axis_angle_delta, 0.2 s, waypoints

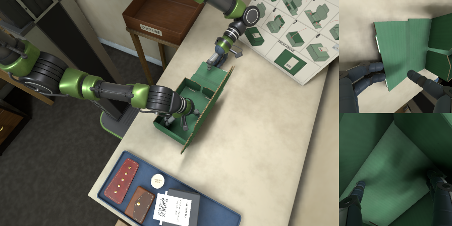R 511 -51 16, 1 -2 -100, -76 -65 0, 126, tips 0 -76 145, 12 74 147, -12 75 146. L 519 235 28, -14 -44 -89, -26 -85 47, 42, tips 0 31 130, 12 -31 130, -12 -26 131. Base. Camera 628 -261 706, -25 28 -93, 87 48 -9

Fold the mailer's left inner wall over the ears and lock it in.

right position: -0.3 0.3 -1.3; rotation: 0.89 -0.45 -0.01 1.2; gripper: 11.8; thumb: 0.0 0.2 0.0; index: 0.0 -1.6 0.5; middle: 0.0 -2.3 0.7
left position: -0.8 -0.6 -0.4; rotation: -0.27 -0.93 -0.25 14.1; gripper: 2.7; thumb: 0.0 0.1 0.0; index: 0.0 0.0 0.0; middle: 0.0 1.2 -0.2
base: 0.0 0.0 0.0
